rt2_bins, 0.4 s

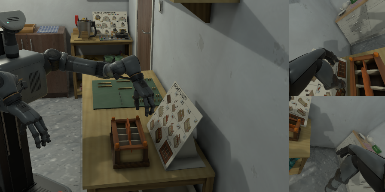R 534 -336 273, 0 0 -100, 100 0 0, 96, tips 17 -13 122, 29 106 123, 6 107 125, -18 107 121. L 717 138 229, 4 -1 -100, -93 36 -5, 64, tips 16 -7 124, 27 -88 125, 6 -88 125, -13 -40 66. Base. Camera 1363 -1011 879, -44 80 -40, 87 49 2

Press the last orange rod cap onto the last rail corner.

0 128 128 128 128 128 128 0 128 128 128 128 128 128 128 128 128 128 128 128 96 171 137 128 128 128 0 128 138 127 128 119 128 128 118 128 128 128 128 128 128 128
